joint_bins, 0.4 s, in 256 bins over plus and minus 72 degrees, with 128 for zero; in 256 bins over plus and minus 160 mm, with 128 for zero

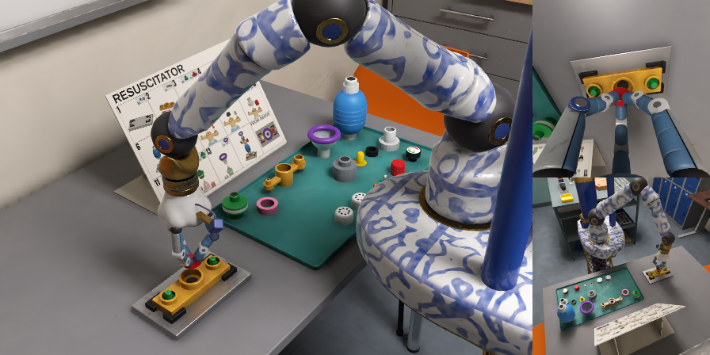R joints -60 46 -27 98 29 43 -33, 427 322 95, -1 1 -100, 62 78 0, 6, tips 0 -12 146, 8 5 146, -10 6 146. Torso joints 522. Base. Camera -248 896 833, 54 -64 -55, -78 -63 -3

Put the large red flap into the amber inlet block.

129 131 130 127 129 126 128 0 128 128 128 128 128 128 128 128 128 128 128 128 128
